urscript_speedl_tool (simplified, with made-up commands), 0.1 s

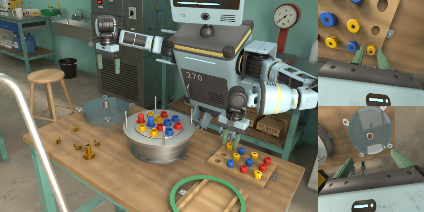R -238 426 1294, 0 100 0, -79 0 62, 110. L 300 630 962, 0 100 1, -80 -1 61, 37. Base. Camera 1522, 1 43 90, 100 -1 0

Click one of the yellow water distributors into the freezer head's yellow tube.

right: speedl(in_tool([0.000, 0.000, 0.000, 0.00, 0.00, 0.00]), a=5)
right: rq_move(0)
left: speedl(in_tool([0.001, -0.004, 0.010, 0.00, 0.00, 0.00]), a=5)
left: rq_move(168)
set_base([0.000, 0.000, 0.00])
